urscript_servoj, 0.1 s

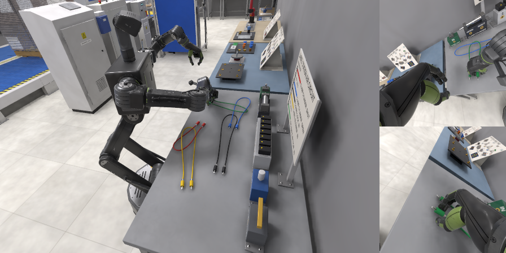R joints 79 -2 -98 82 -120 49 -146, 433 195 15, -1 -1 -100, 50 87 -1, 24, tips 15 27 124, 24 66 126, 6 66 125, -10 40 66, -21 39 60. L joints 87 85 -55 138 83 -91 55, 352 309 254, 0 -1 -100, -100 -6 0, 24, tips 15 -28 124, 24 -66 126, 6 -67 125, -10 -40 66, -22 -39 60. Torso joints 419. Base. Camera 369 -1012 749, -6 79 -61, 100 2 -8
servoj([1.3714, -0.0300, -1.7123, 1.4292, -2.0945, 0.8494, -2.5484]) # right
rq_move(192) # right
set_thumb([0.015, 0.027, 0.124]) # right
set_index([0.024, 0.066, 0.126]) # right
set_middle([0.006, 0.066, 0.125]) # right
set_ring([-0.010, 0.040, 0.066]) # right
set_little([-0.021, 0.039, 0.060]) # right
servoj([1.5161, 1.4862, -0.9559, 2.4076, 1.4509, -1.5804, 0.9563]) # left
rq_move(191) # left
set_thumb([0.015, -0.028, 0.124]) # left
set_index([0.024, -0.066, 0.126]) # left
set_middle([0.006, -0.067, 0.125]) # left
set_ring([-0.010, -0.040, 0.066]) # left
set_little([-0.022, -0.039, 0.060]) # left
set_torso([0.419])
set_base([0.000, 0.000, 0.0000])

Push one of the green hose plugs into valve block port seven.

servoj([1.3713, -0.0314, -1.7117, 1.4221, -2.0893, 0.8474, -2.5558]) # right
rq_move(220) # right
set_thumb([0.015, 0.032, 0.124]) # right
set_index([0.024, 0.060, 0.126]) # right
set_middle([0.006, 0.061, 0.126]) # right
set_ring([-0.010, 0.041, 0.066]) # right
set_thumb([0.015, -0.027, 0.124]) # left
set_index([0.023, -0.066, 0.125]) # left
set_little([-0.020, -0.039, 0.060]) # left
set_base([0.000, 0.000, 0.0001])
